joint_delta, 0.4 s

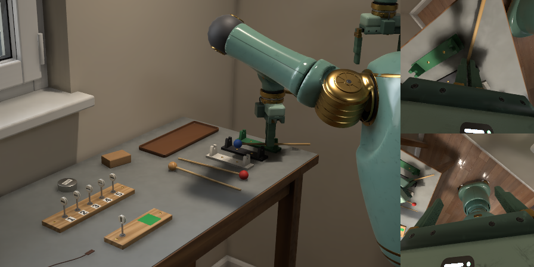R joints 134 10 -93 85 -100 116 -143, 475 7 285, 0 0 -100, 0 -100 0, 110. L joints -45 133 39 109 122 -69 -22, 500 289 45, 0 0 -100, -100 -1 0, 5. Torso joints 207. Camera -1193 755 763, 92 -14 -37, -15 -99 2

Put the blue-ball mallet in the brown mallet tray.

L556470475398578438500495
